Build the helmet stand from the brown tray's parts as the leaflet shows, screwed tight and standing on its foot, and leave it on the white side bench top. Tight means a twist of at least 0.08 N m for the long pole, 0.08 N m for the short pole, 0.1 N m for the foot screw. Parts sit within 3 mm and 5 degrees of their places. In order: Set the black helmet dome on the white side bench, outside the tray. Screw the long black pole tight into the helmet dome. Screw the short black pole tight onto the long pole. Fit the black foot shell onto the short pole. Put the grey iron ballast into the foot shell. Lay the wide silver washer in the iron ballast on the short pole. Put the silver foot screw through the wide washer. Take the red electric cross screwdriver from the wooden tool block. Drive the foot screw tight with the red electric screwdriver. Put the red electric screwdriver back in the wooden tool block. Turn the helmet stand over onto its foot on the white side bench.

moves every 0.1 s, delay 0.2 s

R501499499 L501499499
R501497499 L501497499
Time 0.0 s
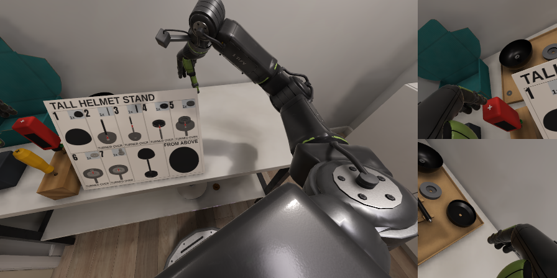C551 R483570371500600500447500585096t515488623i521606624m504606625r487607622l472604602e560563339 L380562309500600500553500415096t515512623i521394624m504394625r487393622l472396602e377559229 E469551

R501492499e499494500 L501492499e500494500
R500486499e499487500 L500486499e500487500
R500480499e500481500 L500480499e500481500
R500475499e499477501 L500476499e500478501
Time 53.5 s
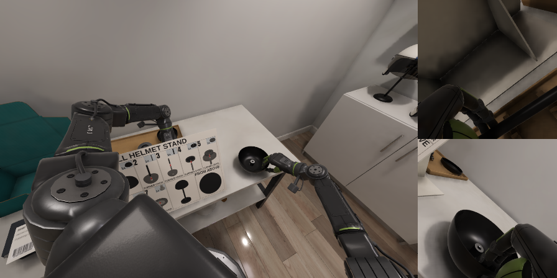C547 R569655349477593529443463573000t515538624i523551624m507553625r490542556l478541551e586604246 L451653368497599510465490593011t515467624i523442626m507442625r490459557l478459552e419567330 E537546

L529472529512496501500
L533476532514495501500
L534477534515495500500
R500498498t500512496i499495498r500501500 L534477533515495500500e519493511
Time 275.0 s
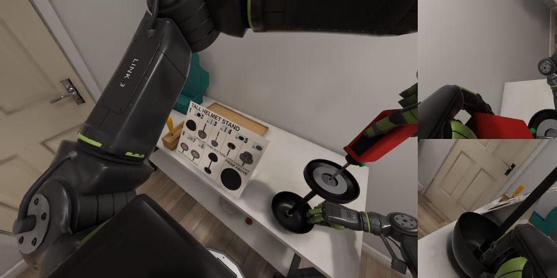C547 R598655291466593516416462539000t515541624i523553626m506554625r490543556l478542551e607604211 L582545298500595533400503491036t515480624i524430626m506430625r490457556l478458550e493507321 E537546

hold
hold
hold
hold
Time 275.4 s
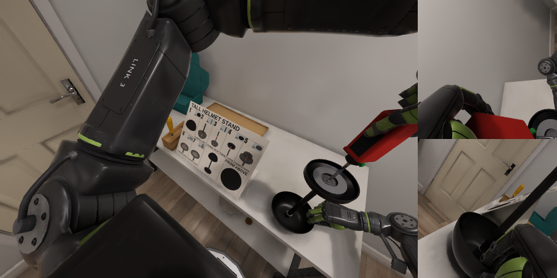C547 R598655291466593516416462539000t515541624i523553626m506554625r490543556l478542551e607604211 L582545298500595533400503491036t515480624i524430626m506430625r490457556l478458550e493507321 E537546

Rt502529486i497485492m498484490
hold
hold
Ri499483492m497483489
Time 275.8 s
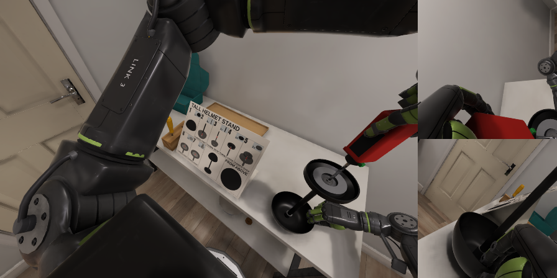C547 R598655291466593516416462539000t515541624i521553625m508554625r490543556l478542551e607604211 L582545298500595533400503491036t515480624i524430626m506430625r490457556l478458550e493507321 E537546

hold
Ri498484493
Rt501529486i497487494m499484490
Ri496489495m499485491
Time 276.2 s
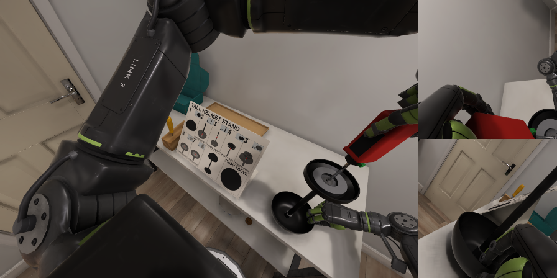C547 R598655291466593516416462539000t515541624i524552625m506553625r490543556l478542551e607604211 L582545298500595532400503491036t515480624i524430626m506430625r490457556l478458550e493507321 E537546

Ri495491496
Ri496488495
hold
hold
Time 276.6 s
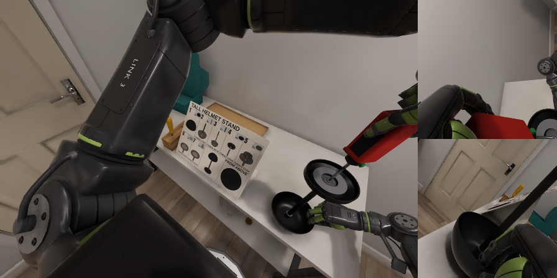C547 R598655291466593516416462539000t516541624i525553625m506554625r490543556l478542551e607604211 L582546298499595532400503491036t515480624i524430626m506430625r490457556l478458550e493507321 E537546

hold
hold
hold
hold
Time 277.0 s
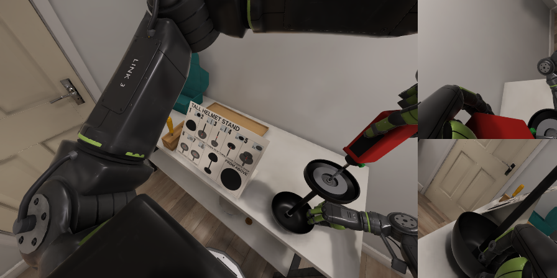C547 R598655291466593516416462539000t516541625i525553625m506553625r490543556l478542551e607604211 L582546298499595532400503491036t515480624i524430626m506430625r490457556l478458550e493507321 E537546

hold
hold
hold
L498502500
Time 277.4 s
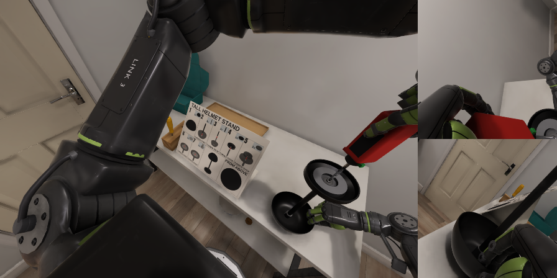C547 R598655291466593516416462539000t516541625i525553625m506553625r490543556l478542551e607604211 L582546298499595532400503491036t515480624i524430626m506430625r490457556l478458550e493507321 E537546

hold
hold
hold
hold
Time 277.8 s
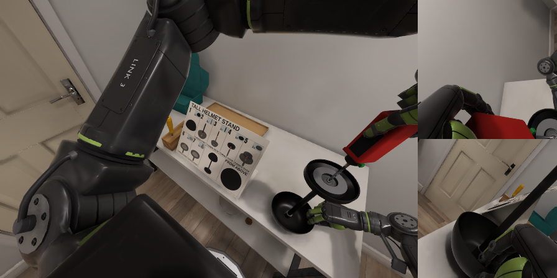C547 R598655291466593516416462539000t516540625i525553625m506553625r490543556l478542551e607604211 L582546298499595532400503491036t515480624i524430626m506430625r490457556l478458550e493507321 E537546

hold
hold
hold
hold
